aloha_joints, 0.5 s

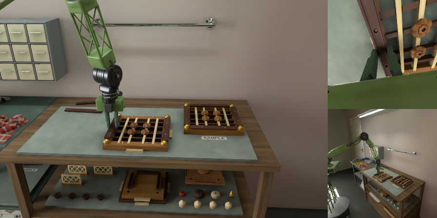R joints 2 59 103 0 18 -28, 860 -31 44, 0 0 -100, 44 -90 0, 24. Torso joints 816. Base. Camera 53 -747 625, 79 45 -42, 49 -87 -1
[0.040, 1.032, 1.799, 0.005, 0.311, -0.496, 0.23, 0.816, 0.000, 0.000, 0.000]

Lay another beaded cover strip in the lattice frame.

[0.039, 1.057, 1.788, 0.005, 0.297, -0.495, 0.00, 0.815, 0.000, 0.000, 0.000]
